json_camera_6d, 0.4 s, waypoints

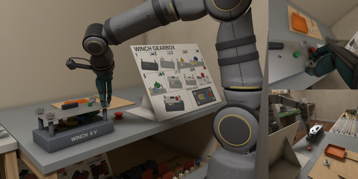R -91 38 753, 1 98 19, 14 -19 97, 23, tips 12 22 104, 20 58 105, 5 58 105. Base. Camera 290, -1 -98 -20
{"arm": {"position": [-0.091, 0.038, 0.753], "rotation": [-0.991, -0.021, 0.135, 0.136, -0.190, 0.972], "gripper": 0.023, "thumb": [0.012, 0.022, 0.104], "index": [0.020, 0.058, 0.105], "middle": [0.005, 0.058, 0.105]}, "base": [0.000, 0.000, 0.000]}

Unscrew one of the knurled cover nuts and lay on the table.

{"arm": {"position": [-0.091, 0.038, 0.752], "rotation": [-0.822, -0.109, 0.559, 0.570, -0.172, 0.804], "gripper": 0.015, "thumb": [0.012, 0.022, 0.104], "index": [0.020, 0.048, 0.106], "middle": [0.005, 0.049, 0.105]}, "base": [0.000, 0.000, 0.000]}
